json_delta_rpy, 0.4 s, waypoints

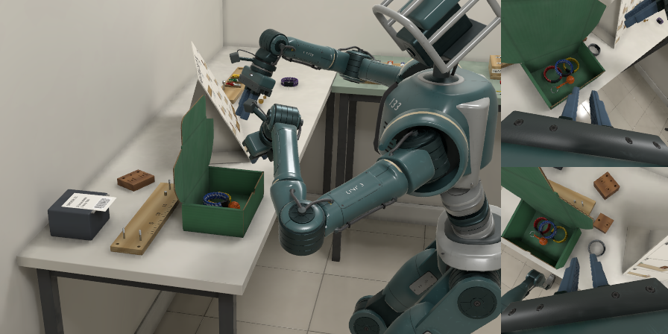R 541 -192 1007, 34 29 -90, 66 -75 1, 20. L 433 64 1000, 40 -59 -70, -72 -68 15, 20. Base. Camera 34 1705 1739, 23 -88 -41, -97 -25 0

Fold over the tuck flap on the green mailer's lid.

{"right": {"position": {"x": 38.6, "y": 7.9, "z": 29.2}, "rotation": {"roll": -1.1, "pitch": 0.8, "yaw": 25.4}}, "left": {"position": {"x": 57.9, "y": 37.9, "z": 46.7}, "rotation": {"roll": -8.2, "pitch": -10.6, "yaw": -20.5}}}
